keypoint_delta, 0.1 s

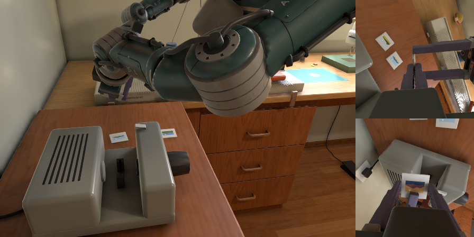R -158 276 626, -18 70 -69, 92 37 14, 49. L -152 269 602, -23 66 72, 17 -70 70, 2. Camera 1267, 1 49 87, 100 -2 0

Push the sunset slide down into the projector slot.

R500500500489497498510505501 L500500500499503497501497503
